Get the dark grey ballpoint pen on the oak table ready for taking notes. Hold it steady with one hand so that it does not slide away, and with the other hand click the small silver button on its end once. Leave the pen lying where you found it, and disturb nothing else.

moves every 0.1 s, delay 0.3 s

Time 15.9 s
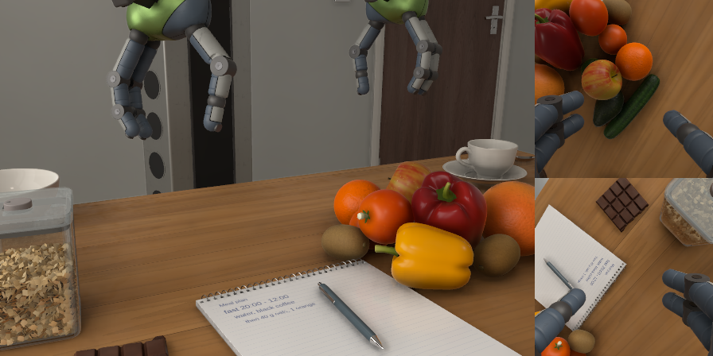C516 R474527396505595469406515532066t500458646i512541647m488541647e450461504 L540525455493597478426510567069t500544646i512458647m488458647e540440536

R524499490497489503500t500503500i500496500m500496500 L480491469490487505500t500481496i500515498m500515498
R519499492498491502500t500507499i500494499m500494499 L485494477492490504500t500494500i500504500m500504500
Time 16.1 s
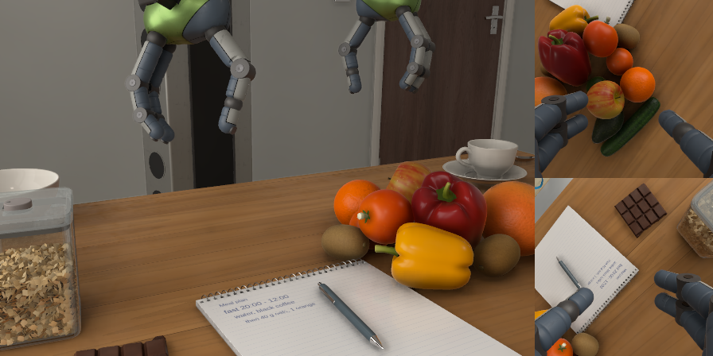C516 R480527393506593464404516523051t500465646i512534647m488534647e450460502 L535523448492595471420511559063t500540646i512460647m488460647e540439535

R513499495499494502500t500517495i500486497m500486497 L490495485494493503500t500506502i500497501m500497501
R508499498t500504500i500497500m500497500 L494497492496496502500t500511502i500493501m500493501
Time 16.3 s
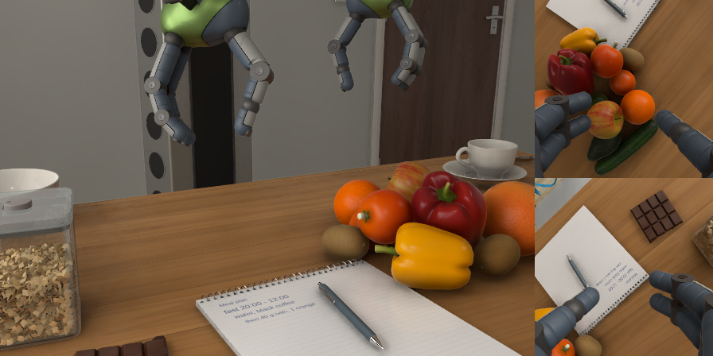C516 R484527391508592461403515516045t500469645i512531647m488531647e451460499 L532522443491594466416511552058t500538645i512463646m488463646e538438533

Rt500495502i500503501m500503501
Ri500506502m500506502 L499498500
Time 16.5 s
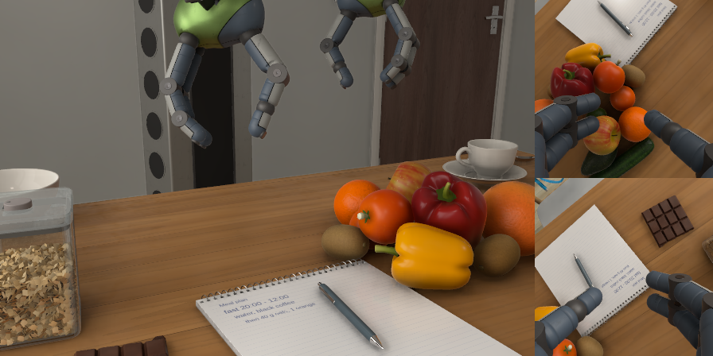C516 R488528389509591460401513509038t500472645i512527646m488527646e452459496 L528521436492591459411512544037t500526643i512471645m488471645e537437532

hold
hold
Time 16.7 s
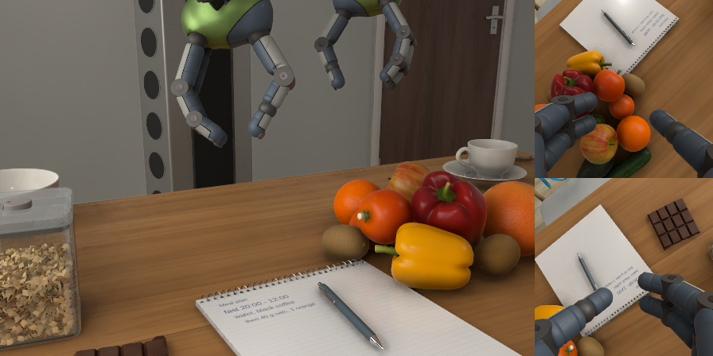C516 R490528388509591460401513506021t500482642i512520645m488520645e453459495 L527520434492590457409512541051t500534646i512466647m488466647e537437532

L500499502
hold
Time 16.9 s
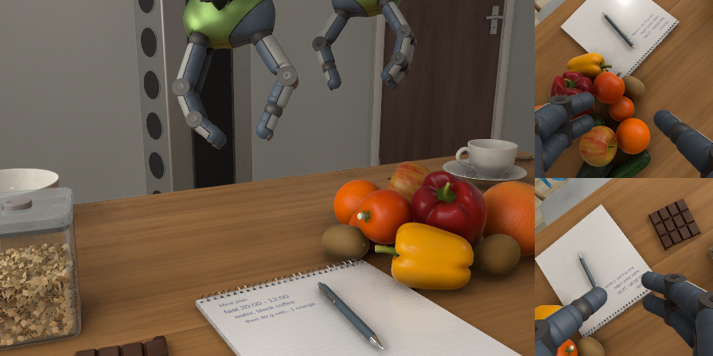C516 R490528388509591460401512506033t500475645i512525646m488525646e453459495 L527520434492589456409512540054t500536645i512465646m488465646e537437532

hold
R500498502 L500498503
R500498503 L500498504
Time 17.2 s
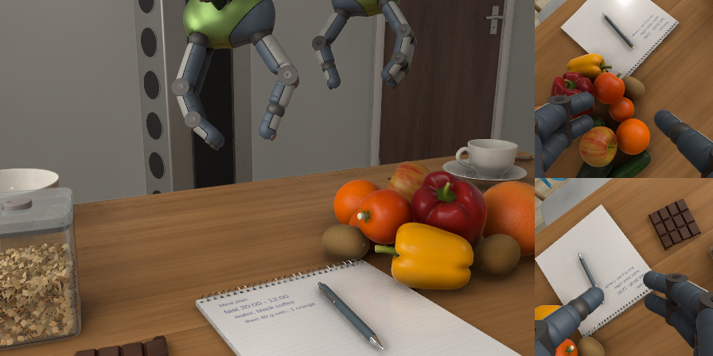C516 R490528388509591460401513506036t500473646i512526647m488526647e453459495 L527520434492589456409512540055t500537645i512465646m488465646e537437532

L500498504
hold
hold
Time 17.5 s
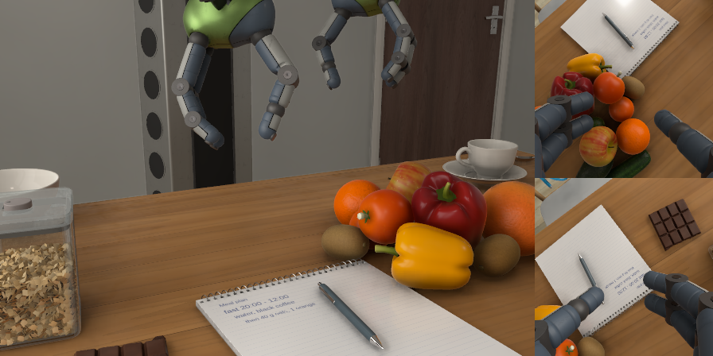C516 R490527388509591460401513506036t500473646i512526647m488526647e453459495 L527520434492589456409512540055t500537645i512465646m488465646e537437532

hold
R500498501
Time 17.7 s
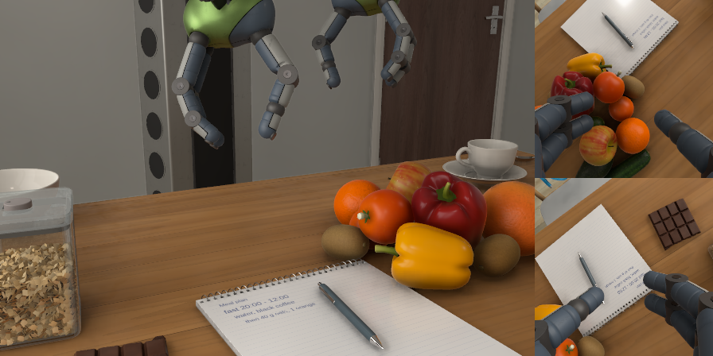C516 R490527388509591460401513506036t500473646i512526647m488526647e453459495 L527520434492589456409512540055t500537645i512465646m488465646e537437533

hold
Re500503498 L500498502e500504500
Le500508502
Re500509500 Le500512503
Re500511500 Le500513503
